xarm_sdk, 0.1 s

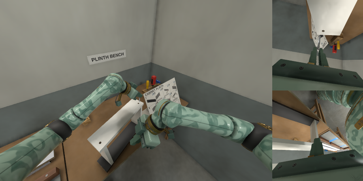R 295 41 291, -14 56 -82, -97 -24 0, 0. L 554 36 340, 50 -54 -67, 74 67 1, 9. Base. Head 6 36. Camera 117 10 696, 80 9 -59, 11 -99 0
right.set_servo_cartesian([295.0, 40.5, 291.2, -179.7, 35.0, -75.8])
right.set_gripper_position(0)
left.set_servo_cartesian([554.3, 35.5, 339.9, 178.7, 47.5, 131.3])
left.set_gripper_position(66)
base.move(0.0, 0.0, 0.0)
head.move(6.3, 36.5)

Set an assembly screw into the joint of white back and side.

left.set_servo_cartesian([557.5, 39.9, 330.2, 178.1, 47.3, 130.9])
left.set_gripper_position(0)
